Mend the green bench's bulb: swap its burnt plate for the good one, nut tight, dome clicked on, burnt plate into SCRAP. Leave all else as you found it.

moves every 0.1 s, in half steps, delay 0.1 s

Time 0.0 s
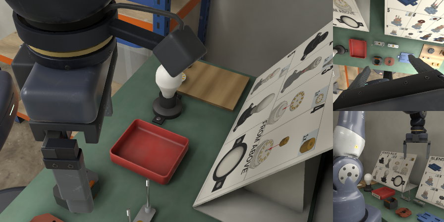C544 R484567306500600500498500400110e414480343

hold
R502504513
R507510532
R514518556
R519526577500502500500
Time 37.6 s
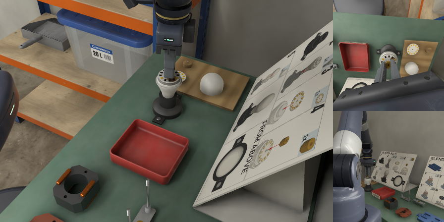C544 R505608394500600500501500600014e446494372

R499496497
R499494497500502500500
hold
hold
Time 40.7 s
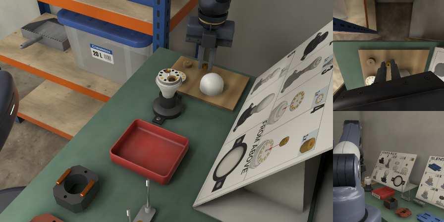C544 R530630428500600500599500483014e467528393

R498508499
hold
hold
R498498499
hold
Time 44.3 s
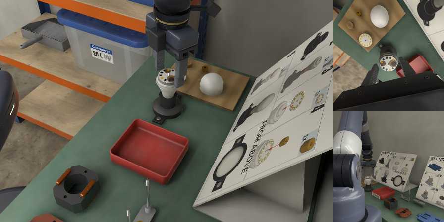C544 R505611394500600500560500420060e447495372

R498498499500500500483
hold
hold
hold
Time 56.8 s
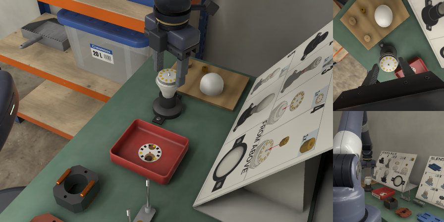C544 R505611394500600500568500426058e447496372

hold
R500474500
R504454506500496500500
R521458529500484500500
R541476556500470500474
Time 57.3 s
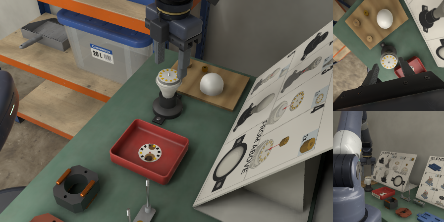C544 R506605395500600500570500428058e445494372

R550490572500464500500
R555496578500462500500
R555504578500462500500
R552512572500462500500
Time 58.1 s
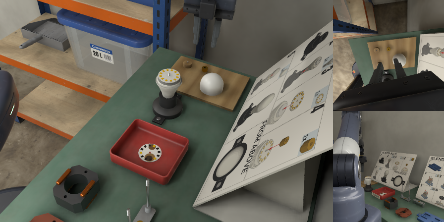C544 R528611426500600499597500475032e460515388

R509556512502486501500
R501534503501496498500
R498514499
hold
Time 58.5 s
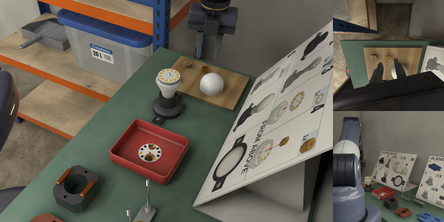C544 R530622429500600500599500483032e465524392

hold
hold
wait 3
R498514499500500500494
R498530499
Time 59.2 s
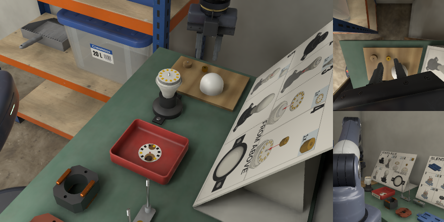C544 R530622429500600500599500483032e465524392

R498538499
R499534497
R499530497
R498520499
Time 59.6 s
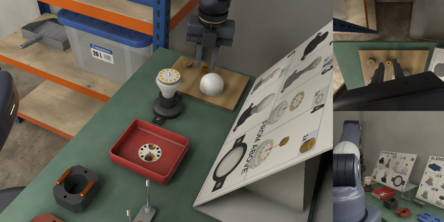C544 R530630429500600500599500483026e467528393

R498510499
hold
R499498497
R499498497503500499484
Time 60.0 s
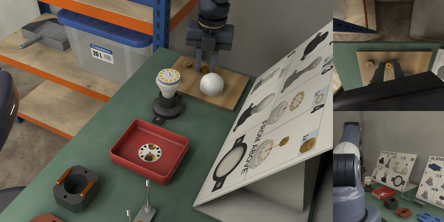C544 R530632429500600500599500483026e467530393

hold
R498498499500500500500
hold
hold
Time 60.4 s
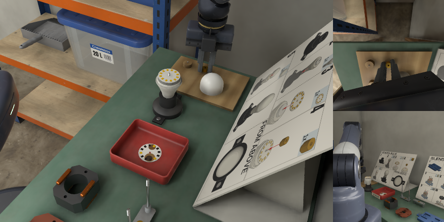C544 R530632429500600500599500483014e467529393

hold
R499478497
R499454497500496500500
R497432497500474500500
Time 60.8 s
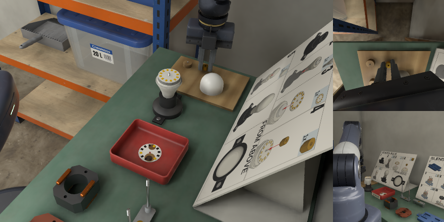C544 R530629429500600500599500484014e467529393

R494416493500448500500
R487410483500426500500
R478414468500412500500
R465432451499406502500
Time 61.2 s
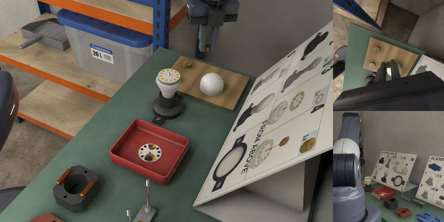C544 R528612426500600500596500526014e462519390

R455450437499406502500
R448470426500406500500
R445486424500406500500
R442494421500406500500
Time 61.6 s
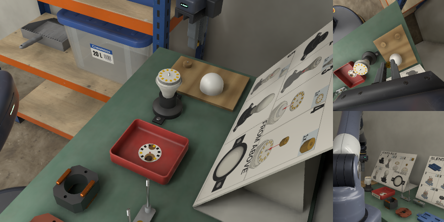C544 R519603412500600500556500583014e454504382

R443498422499410502500
R451502431499428502500
R459506443500448500500
R473512464500472500500
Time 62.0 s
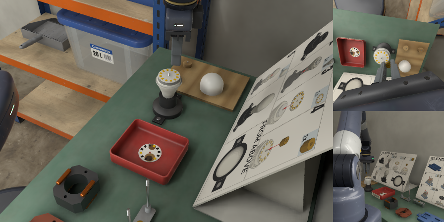C544 R508604397500600500499500600014e446495373

R488516485
hold
hold
hold
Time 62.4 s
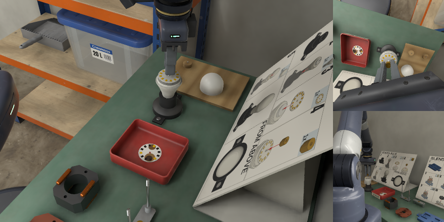C544 R505606394500600500492500600014e445494371

hold
R498500499
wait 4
R499500497
R499502497
R499506497
R498508499
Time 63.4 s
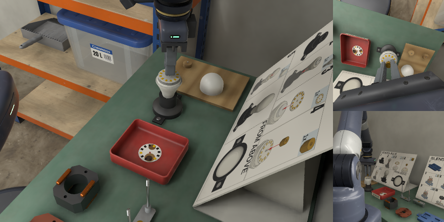C544 R505607394500600500492500600014e445494371

R498506499
R498504499
R499502497
R499502497
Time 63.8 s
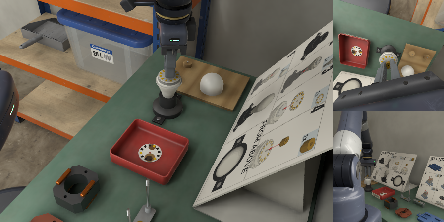C544 R505608394500600500492500600014e446495372

hold
hold
R499500497500546500500
R498500499498592499500
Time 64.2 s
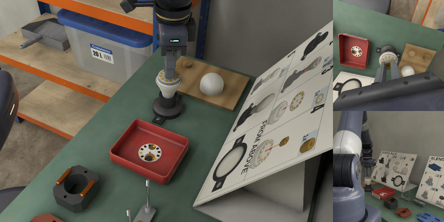C544 R505609394500600500505500600014e446495372

R498500499498610499500
R499500497500610500500
R499500497500610500500
R499500497500612500500
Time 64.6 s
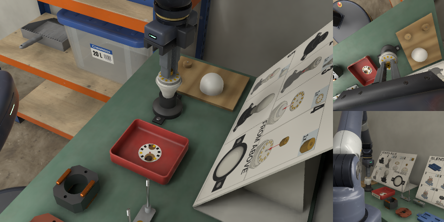C544 R505609394500600500570500572014e446495372

R499500497500612500500
R499500497498614499500
R499500497498612499500
R499500497500610500500
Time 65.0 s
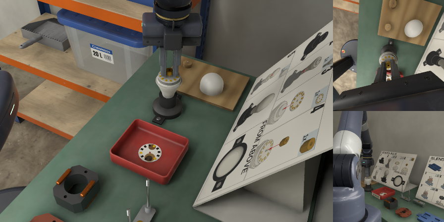C544 R505609394500600500600500495014e446495372

R499500497500610500500
R499500497500612500500
R499500497500610500500
R499500497500612500500
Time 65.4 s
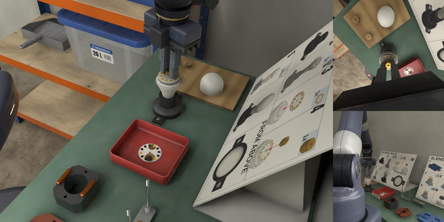C544 R505609394500600500556500417014e446495372

R499500497498612499500
R499500497498614499500
R499500497500612500500
R499500497501610498500
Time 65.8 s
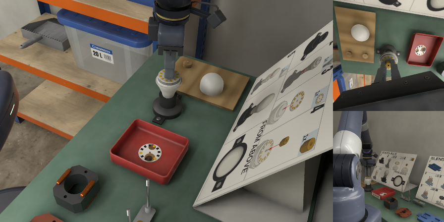C544 R505609394500600500486500401014e446495372

R499500497500612500500
R499500497500614500500
R499500497498612499500
R499500497498610499500
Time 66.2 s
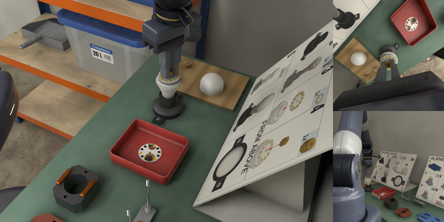C544 R505609394500600500412500453014e446495372

R499500497500612500500
R499500497501612498500
R498500499498612499500
R498500499500604500500
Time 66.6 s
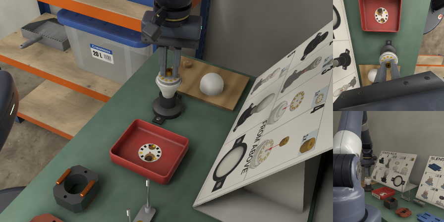C544 R505609394500600500403500524014e446495372

R499500497500566500500
R499500497500522500500
hold
hold
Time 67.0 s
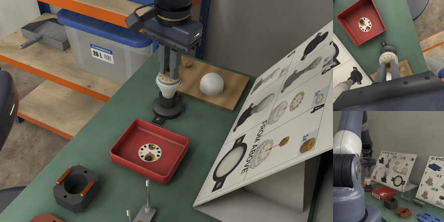C544 R505609394500600500420499560014e446495372

R499500497500498500514
R499500497500490500507
R498498499500452500500
R498498499500412500500
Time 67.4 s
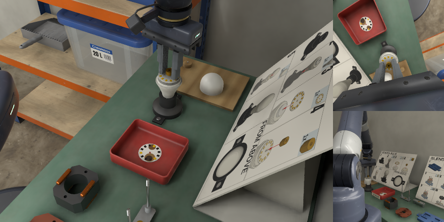C544 R505609394499600500416499554021e446495372

R500498500501392498500
R500498500501388498500
R498498499500388500500
R498498499499388502500
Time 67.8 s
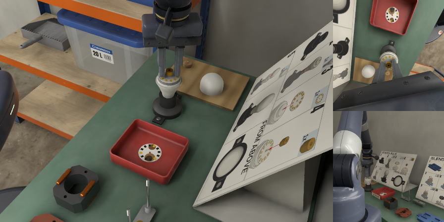C544 R505609394500600500403500477021e446495372

R499498497500388500500
R499498497502388501500
R499498497500392500500
R498498499500390500500
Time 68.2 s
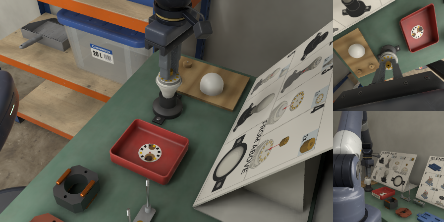C544 R506609394500600500460500408021e446495372

R498498499500388500500
R498498499500390500500
R499500497500388500500
R499500497500388500500
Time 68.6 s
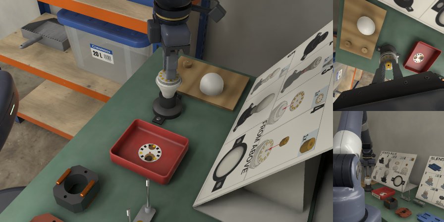C544 R505609394500600500531500405021e446494372

R499498497500388500500
R498498499500390500500
R498498499500388500500
R498498499500390500500
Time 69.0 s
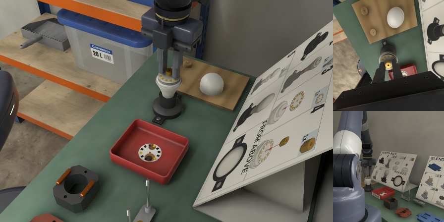C544 R505609394500600500591500460021e446494372

R498498499500390500500
R499498497500390500500
R499498497500388500500
R499498497500390500500
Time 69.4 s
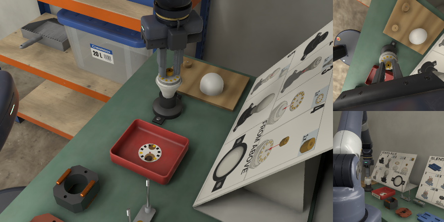C544 R505609394500600500591500541021e446494372

R498498499500390500500
R498500499500392500500
R498500499500392500500
R499498497500396500489
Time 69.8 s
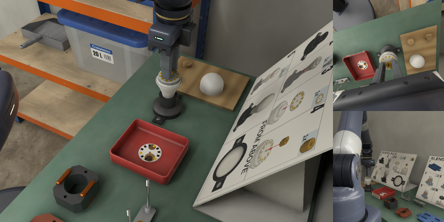C544 R505609394500600500523500597021e446495372

R499498497500432500500
R498498499500482500500
R498498499500540500500
R499498497500588500500
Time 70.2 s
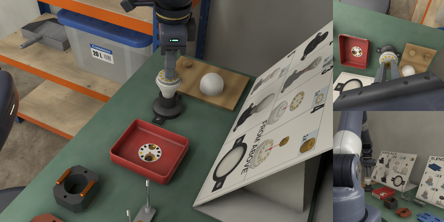C544 R505609394500600500506500600014e446495372

R499498497501608498495
R499498497501612498500
R499498497500610500500
R499498497500612500500
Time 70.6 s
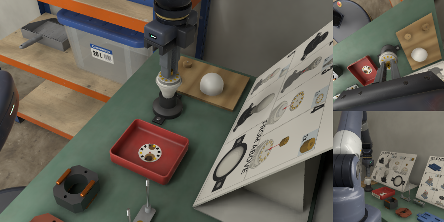C544 R505609394500600500569500572014e446494372

R498498499500614500500
R499498497500614500500
R499498497500612500500
R499498497500612500500
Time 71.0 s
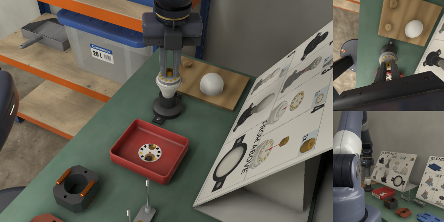C544 R505609394500600500600500496014e446495372

R499498497500612500500
R499498497498612499500
R499498497498610499500
R499498497500610500500
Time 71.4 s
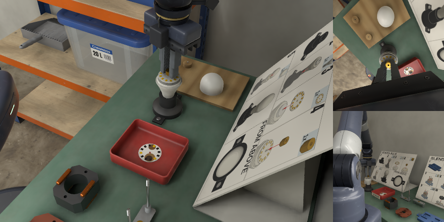C544 R505609394500600500564500423014e446495372

R499498497500612500500
R498498499500614500500
R499498497501612498500
R499498497498612499500
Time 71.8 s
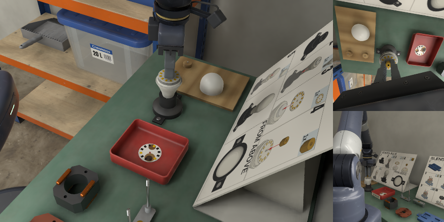C544 R505609394499600500485500401014e446495372

R499498497500610500500
R499498497500612500500
R499498497500612500500
R499498497498610499500
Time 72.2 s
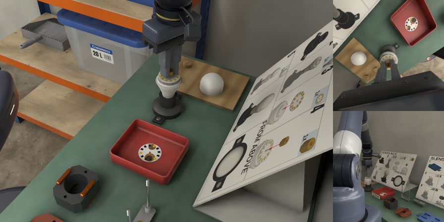C544 R505609394499600500417500444014e446495372

R499498497498612499500
R499498497500612500500
R499498497501612498500
R498498499498604499500
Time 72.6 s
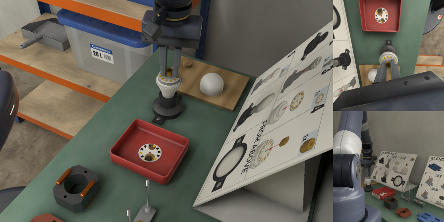C544 R505609394499600500403499523014e446495372

R499498497498568499500
hold
hold
hold
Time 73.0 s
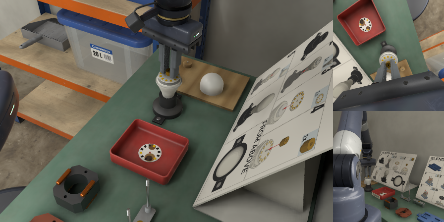C544 R505609394500600500420500560014e446495372

R499498497500498500514
R499498497500490500507
R498498499500452500500
R498500499500412500500
R498500499500394500500
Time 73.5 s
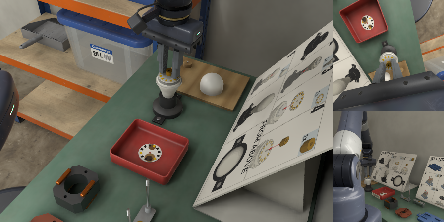C544 R505609394499600500411500546021e446495372

R498498499502388501500
R498498499502388501500
R499498497500390500500
R499498497500390500500
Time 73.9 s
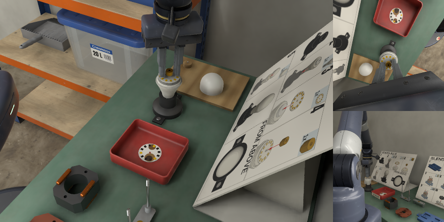C544 R505609394500600500409500458021e446495372

R499498497500388500500
R499500497502388501500
R498500499502390501500
R498498499500388500500
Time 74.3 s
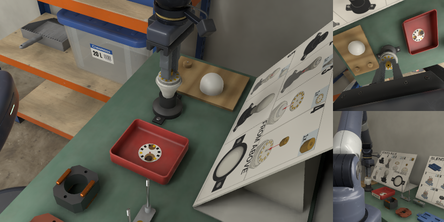C544 R505609394500600500470500405021e446495372

R498498499500388500500
R498498499500390500500
R499498497500388500500
R499498497500388500500
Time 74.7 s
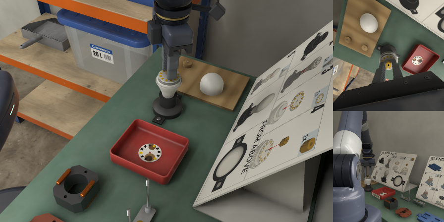C544 R505609394500600500541500409021e446495372

R499500497500390500500
R498500499500388500500
R498498499500388500500
R498498499500388500500
